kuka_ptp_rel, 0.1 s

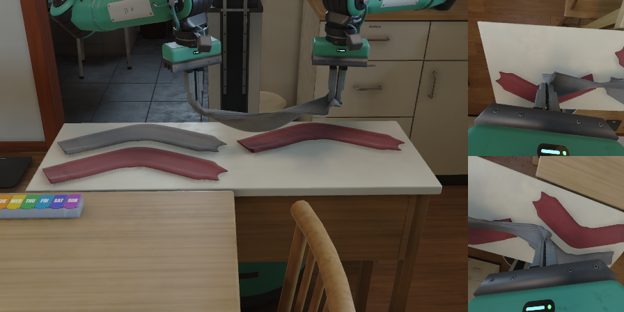R joints 48 23 -53 92 52 -104 24, 598 -112 944, -1 2 -100, 47 -88 -2, 3. L joints 55 36 -65 97 63 -95 46, 590 188 944, 1 -1 -100, -13 -99 1, 3. Torso joints 753. Base. Camera 1650 -74 1377, -88 4 -48, 4 100 1

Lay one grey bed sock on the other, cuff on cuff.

R: PTP_REL {A1 -1.33, A2 3.06, A3 0.95, A4 2.52, A5 0.83, A6 0.19, A7 -0.64}
R: GRIP(2.5)
L: PTP_REL {A1 0.18, A2 -1.97, A3 -1.09, A4 0.93, A5 -0.49, A6 -0.52, A7 2.90}
L: GRIP(0.0)
